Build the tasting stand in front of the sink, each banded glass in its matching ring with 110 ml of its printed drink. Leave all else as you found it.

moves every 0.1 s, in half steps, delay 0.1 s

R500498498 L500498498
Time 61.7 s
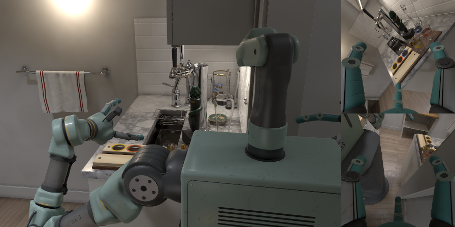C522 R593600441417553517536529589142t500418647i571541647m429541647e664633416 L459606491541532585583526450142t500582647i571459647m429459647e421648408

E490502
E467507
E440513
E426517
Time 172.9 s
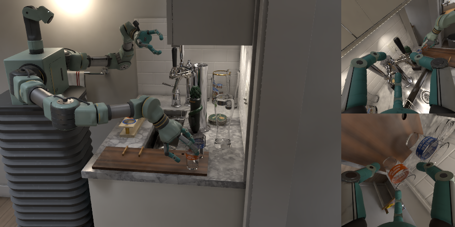C522 R515649528561579507578439509090t500447647i546526647m454527647e411598502 L483567640565521427426500433060t500538647i533481647m467481646e425603729

Ri493496504m507496504
Ri493496503m507496503
Ri490495501m510494501
Ri489494500m511493500
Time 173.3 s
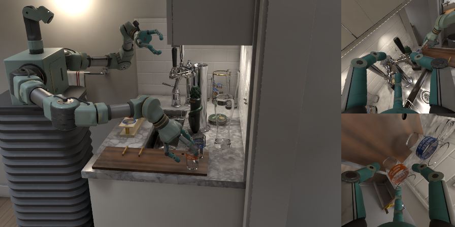C522 R515649528561579507578439509078t500447647i538522650m462522650e411598502 L483567640565521427426500433060t500538647i533481647m467481646e425603729

Ri488494500m511493500
Ri488495500m512493500
Ri486495499m513494499
Ri486496498
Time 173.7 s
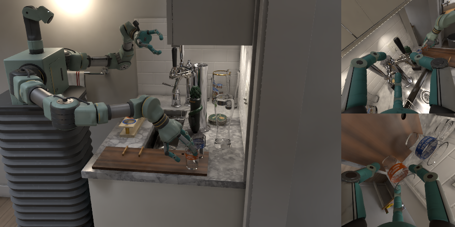C522 R515648528561579507578438509068t500447647i532517652m467517652e411597502 L483567640565521427426500433060t500538647i533481647m467481646e425603729

hold
Rm514496498
hold
hold
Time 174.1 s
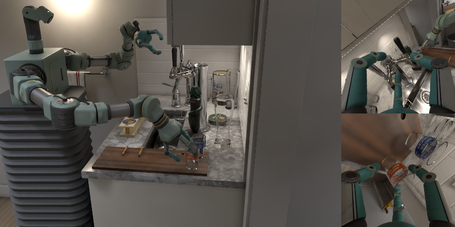C522 R515648528561579507578438509068t500447647i532516653m467516653e411597502 L483567640565521427426500433060t500538647i533481647m467481646e425603729

R496482500
R496462500
R498440498500498500500
R498428500
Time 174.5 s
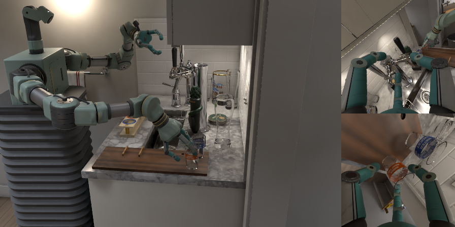C522 R515647527561579506578439509067t500447647i532515653m467515653e411597501 L483567640565521427426500433060t500538647i533481647m467481646e425603729

R496442500e506474504
R496464502e508482506
Re506492506
hold
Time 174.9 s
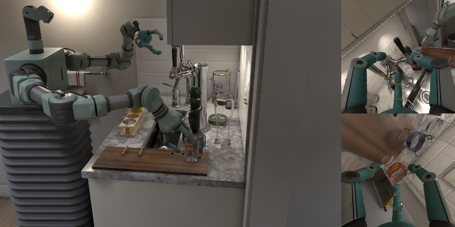C522 R515638527561579507578438510067t500447647i532515653m467515653e411592501 L483567640565521427426500433060t500538647i533481647m467481646e425603729

hold
hold
R474482519500494500500 L500498496
R451468537500488500500 L504500492
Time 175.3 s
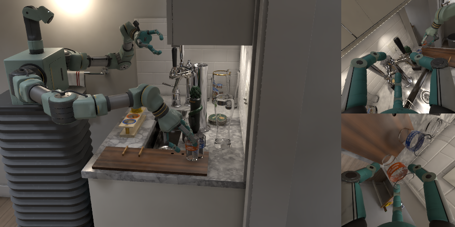C522 R515638527561579507578438510067t500447647i532515653m467515653e411592501 L483567640565521427426500433060t500538647i533481647m467481646e425603729

R427456564500482500500 L508500488
R418454586500476500500 L510502486
R420460608500474500500 L512502484
R429466623500472500500 L516502482
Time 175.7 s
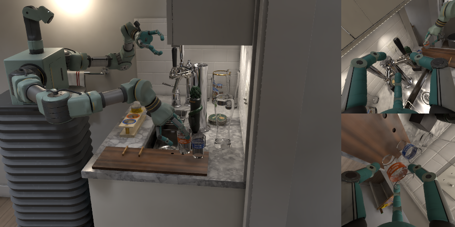C522 R508633533561579511577438515067t500447647i532515653m467515653e407590497 L484567638565521427426500433060t500538647i533481647m467481646e426604727

R441476631498472500500e520482518 L518504482
R449484639498472500500 L518504482
R455488641498474500500 L518504480
R455490643500474500500 L518504478
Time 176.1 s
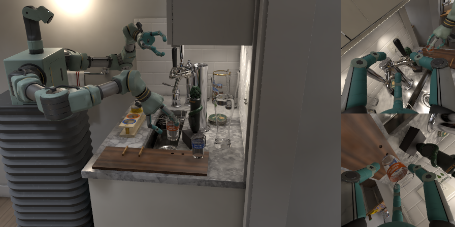C522 R497629552558579520574438526067t500447647i532515653m467515653e408587498 L487568635565521427426500433060t500538647i533481647m467481646e428604724

R457490643500474500500 L518504478
R457490643500474500500 L516504478
R463490643500474500500 L514502480
R473490643500474500500 L514502482
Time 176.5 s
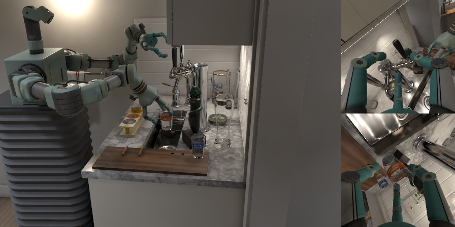C522 R490627578555579528569439538067t500447647i532515653m467515653e415585505 L490569631565521427425500433060t500538647i533481647m467481646e430605720

R501492638500478500500 L514502484
R531494627500484500500 L514502484
R554494605500490500500 L512502484
R564496581 L510502486
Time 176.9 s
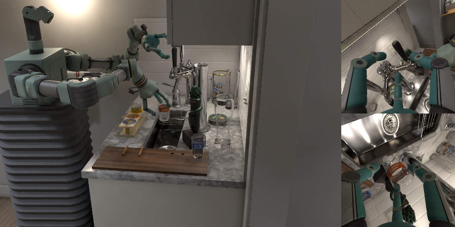C522 R488627598551579534564439546067t500447647i532515653m467514653e425584518 L493570629565521427426500433060t500538647i533481647m467481646e432606717

R547496547
R524496523 L500498494
R506496506
hold
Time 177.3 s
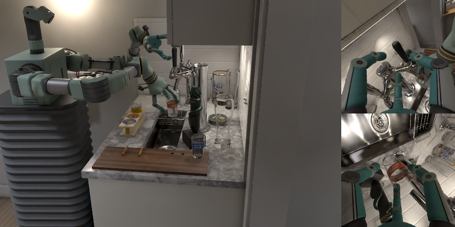C522 R497627611549579535563439548067t500447647i532515653m467515653e432584529 L495571627565521427426500433060t500538647i533481647m467481646e432606715

hold
hold
hold
L498498500
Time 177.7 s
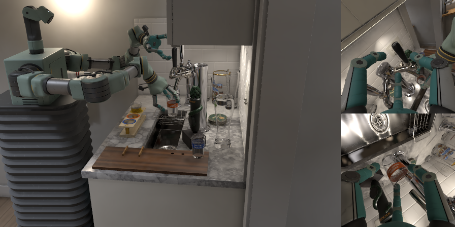C522 R497626611550579536563439548067t500447647i532515653m467514653e432585530 L495571626565521427426500433060t500538647i533481647m467481646e432606715

R498498498
hold
hold
hold
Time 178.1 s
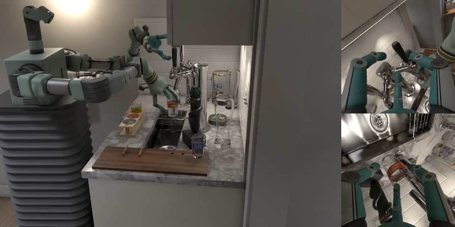C522 R498627611550579536563439548067t500447647i532515653m467514653e432585529 L495571626565521427426500433060t500538647i533481647m467481646e432606715

hold
L520504476t500495500i496502500m504502500
L539510451
L551514437t500495500i496502500m504502500
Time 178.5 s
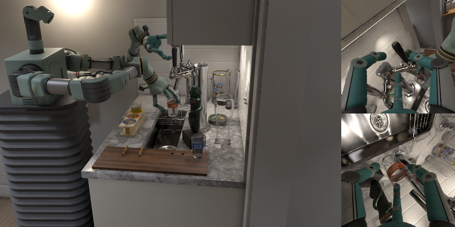C522 R498627611550579536563439548067t500447647i532515653m467514653e432585529 L495571626565521427426500433058t500537647i532481647m467481646e433606714

L547512441t500495500i496503500m504502500
L529506459t500495500i496503500m504502500
Lt500495500i496502500m504502500
Lt500495500i495502500m504502500
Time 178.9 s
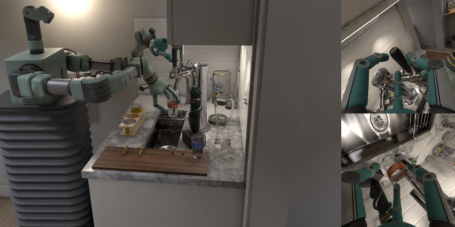C522 R498627611550579536563439548067t500447647i532515653m467514653e432585529 L503573617565521427425500433046t500530646i527485647m473484646e436607705

Lt500495500i496502500m504502500
Lt500495500i496503500m504503500
Lt500500501i496503500m504503500
Lt500501500i495503500m504503500
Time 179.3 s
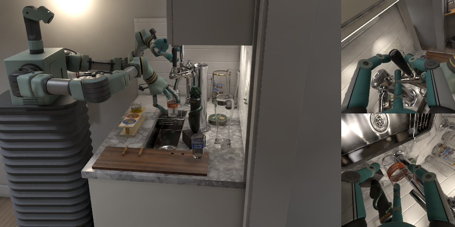C522 R497627611550579536563439548067t500447647i532515653m467514653e432585529 L504573616565521427425500433035t500525647i523487647m477486646e437607704

Lm504502500
Li495503499m504502500
L496498500i495504499m504502500
Li495504499m504502500
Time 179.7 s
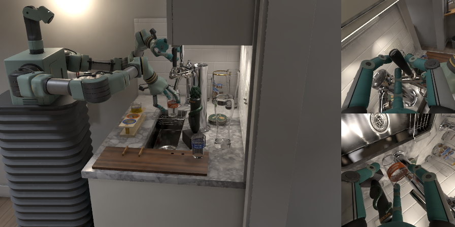C522 R498627611550579536563439548067t500447647i532515653m467514653e432585529 L504573616565521427426500433030t500526647i519488647m482489646e437607704

Li495504500m504503500
Li495504500m500501500
Li494504499m499500500
Li493505499
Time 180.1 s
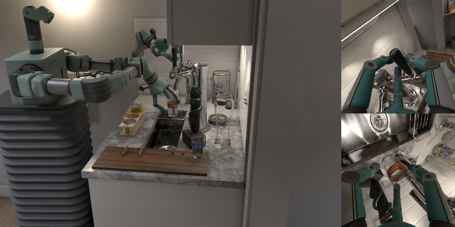C522 R498627611550579536563439548067t500447647i532515653m467514653e432585529 L504573616565521427426500433026t500527647i515490648m485491647e437607704

Li493505499
Li493506498
Li492507498
hold
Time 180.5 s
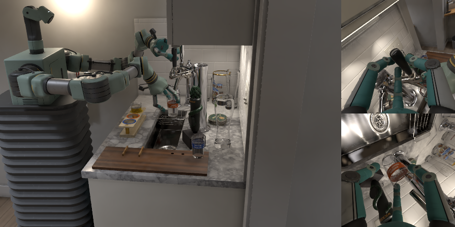C522 R498627611550579536563439548067t500447647i532515653m467514653e432585529 L504573616565521427426500433024t500527647i511491649m484490647e437607704

Lt500492497i490508493m508505496
Lt500485495i484512488m516509492
Lt500481492i480515484m520511488
Lt500481492i484516487m513510492
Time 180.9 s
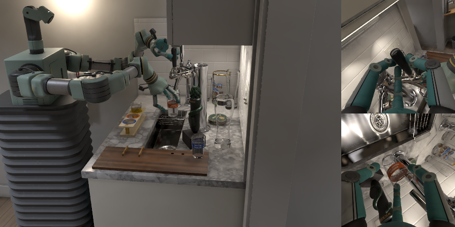C522 R498627611550579536563439548067t500447647i532515653m467514653e432585529 L504573616565521427426500433016t500526647i505492647m489492645e437607704

Lm509510493
Lt500483493i485517487m508510494
Li486517487
hold
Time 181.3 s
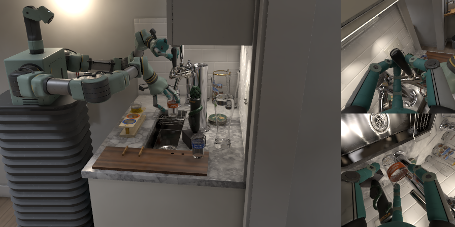C522 R498627611550579536563439548067t500447647i532515653m467514653e432585529 L504573616565521427425500433014t500526647i505492646m492493644e437607704

Lt500482492i487518487m507511493
hold
hold
Li487519487m507511494
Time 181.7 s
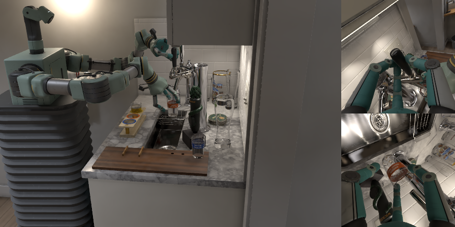C522 R498627611550579536563439548067t500447647i532515653m467514653e432585529 L504573616565521427425500433014t500526647i505493646m492493643e437607704

L492498498502500494500
L486496496506500486500i488519488m506511495
L480498492512500478500
L476498490513500474500
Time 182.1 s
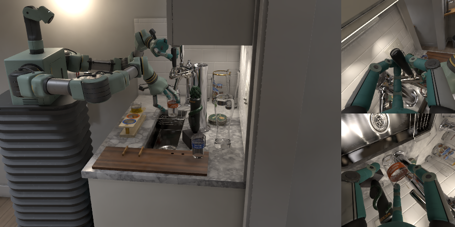C522 R498627611550579536563439548067t500447647i532515653m467514653e432585529 L504573616566520427425503434014t500526647i505493646m492493644e437607704

L478498490512500476500i489519488m505511495
L484498494
hold
hold
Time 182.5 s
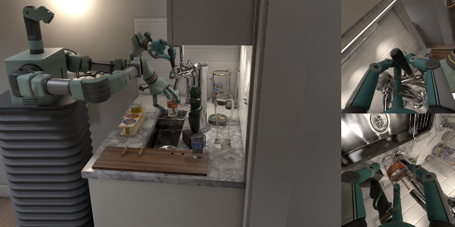C522 R498627611550579536563439548067t500447647i532515653m467514653e432585529 L501573615568516428427516434014t500526647i505493646m492494644e436610704

Lt500480491i490520488m504511495
hold
Li490520489m503511496
hold
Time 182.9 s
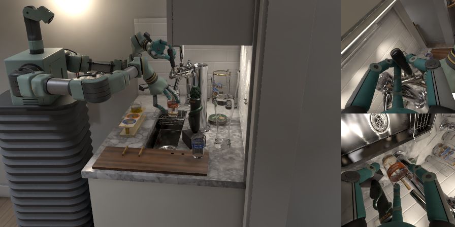C522 R498627611550579536563439548067t500447647i532515653m467514653e432585529 L501573614568516428427517434014t500526647i505493646m492494644e436610704

L494496498
Lm502512496
hold
hold
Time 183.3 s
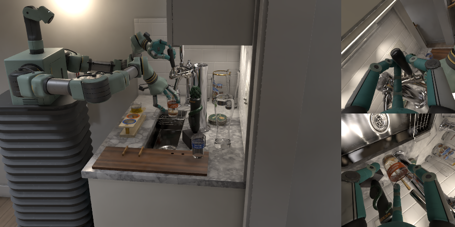C522 R498627611550579536563439548067t500447647i532515653m467514653e432585529 L501573614568516428427517434014t500526647i505494646m492494644e436610704

hold
hold
Li491519489m501513496
L494496498500500500500
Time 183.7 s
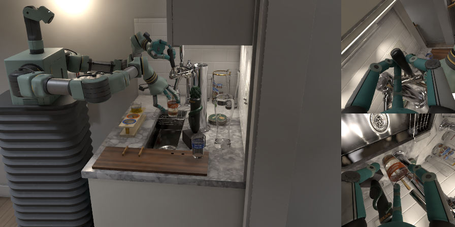C522 R498627611550579536563439548067t500447647i532515653m467514653e432585529 L501573614568516428427517434014t500527647i505494646m492494644e436610704

hold
hold
hold
hold
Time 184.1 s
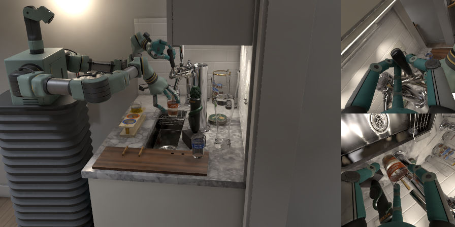C522 R498627611550579536563439548067t500447647i532515653m467514653e432585529 L500573614568516428427518434014t500527647i505494646m491494644e436610704

R494494498
hold
hold
hold
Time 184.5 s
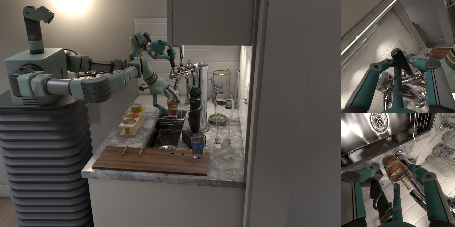C522 R498627611550579536563439548067t500447647i532515653m467514653e432585529 L500573614568516428427518434014t500527647i505494646m491494644e436610704

hold
hold
hold
hold
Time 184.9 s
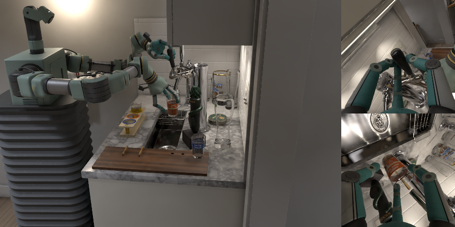C522 R497627611550579536563439548067t500447647i532515653m467514653e432585529 L500573614568516428427518434014t500527647i505494646m491494644e436610704

hold
hold
hold
hold
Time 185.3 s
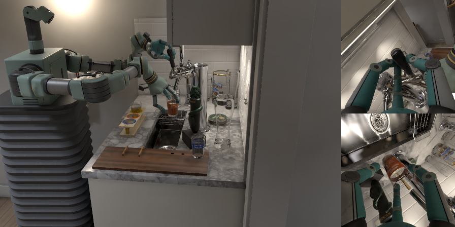C522 R497627611550579536563439548067t500447647i532515653m467514653e432585529 L500573614568516428427518434014t500527647i505494646m491494644e436610704

hold
hold
hold
hold
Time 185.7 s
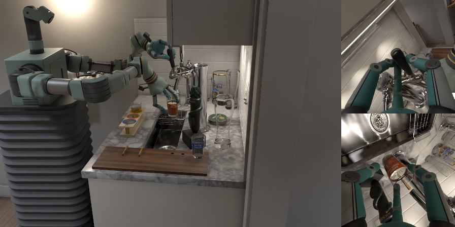C522 R497627611550579536563439548067t500447647i532515653m467514653e432585529 L500573614568516428427518434014t500527647i505494646m491494644e436610704

hold
hold
hold
hold
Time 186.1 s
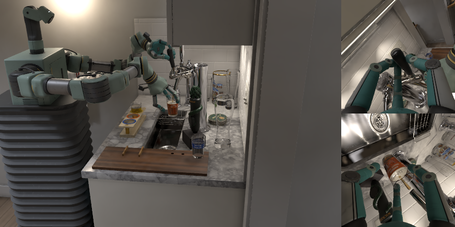C522 R497627611550579536563439548067t500447647i532515653m467514653e432585529 L500573614568516428427518434014t500527647i505494646m491494644e436610704

hold
L496496500
L502494502496500508500
L508494504492500516500
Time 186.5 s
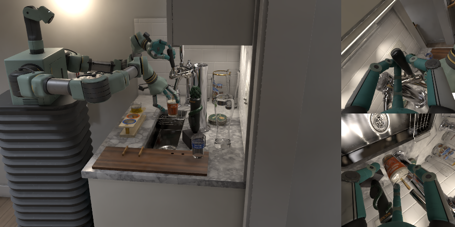C522 R497627611550579536563439548067t500447647i532515653m467514653e432585529 L500573614568516428427518434014t500527647i505494646m491494644e436610704

L518494510485500528500
L524494512481500536500
L524496512481500534500
L518498510487498528500
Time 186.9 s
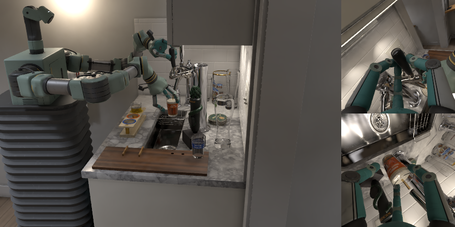C522 R497626611550579536563439548067t500447647i532515653m467514653e432585529 L503573615565520427425505434014t500527647i505494646m491494644e436607704

hold
L502496502496498508500
Lt501478490i491517490m500511497
hold
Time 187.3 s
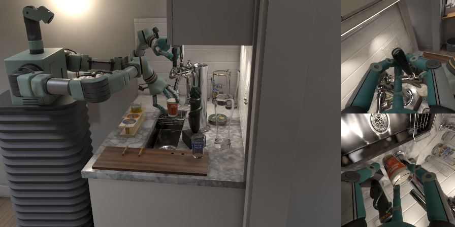C522 R497626611550579536563439548067t500447647i532515653m467514653e432585529 L505574617563523426425492434014t500528647i505495646m492495644e437605704

hold
hold
hold
hold
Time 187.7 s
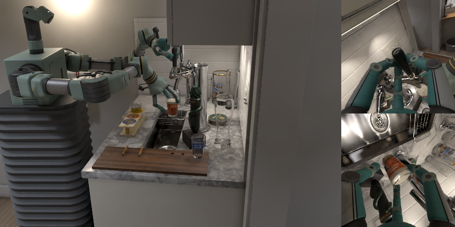C522 R497626611550579536563439548067t500447647i532515653m467514653e432585529 L505574617563523426425492434014t500528647i505495646m492495644e437605704

hold
hold
hold
hold
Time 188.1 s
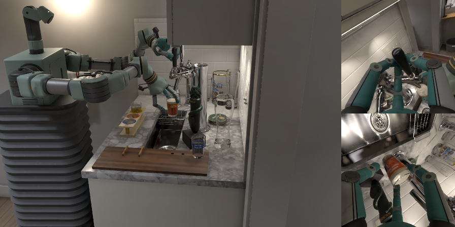C522 R497626611550579536563439548067t500447647i532515653m467514653e432585529 L505574617563523426425492434014t500528647i505495646m492495644e437605704

hold
hold
hold
hold
